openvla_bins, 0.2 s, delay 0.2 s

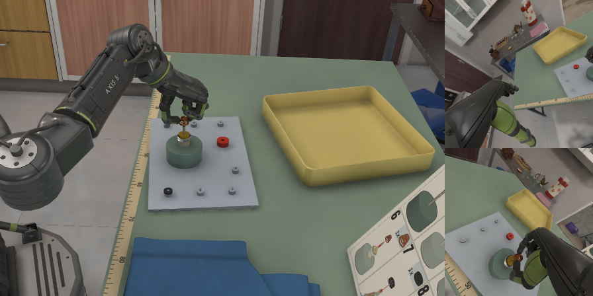R -74 -51 1043, -3 81 59, 93 -20 32, 9, tips 18 27 108, 19 57 109, 6 45 63, -10 42 56, -22 42 51. L -255 -388 1118, -4 81 59, -93 18 -32, 96, tips 15 12 123, 21 -106 124, 4 -106 125, -13 -107 122, -28 -104 102. Base. Camera 674, 4 -81 -59

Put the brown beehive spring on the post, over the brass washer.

127 133 132 128 128 128 0 128 128 128 128 128 128 128 128 128 128 128 128 128 128 128 128 128 128 128 128 128 255 128 128 128 128 128 128 128 128 128 128 128 128 128 128 128 128 128 128
